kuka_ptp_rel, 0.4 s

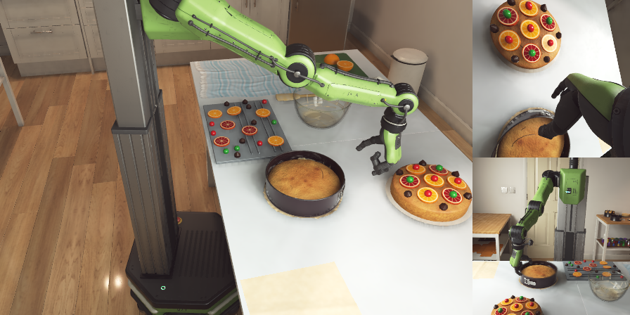R joints 56 5 25 -87 35, 598 -200 158, -55 35 -75, 54 -54 -65, 46, tips 15 5 124, 15 89 125, 6 43 74, -10 41 66. Torso joints 834. Base. Camera 249 -1185 907, -3 80 -61, 100 3 0

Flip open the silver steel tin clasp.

PTP_REL {A1 -13.09, A2 -2.13, A3 23.76, A4 -7.87, A5 -6.19}
GRIP(46.4)
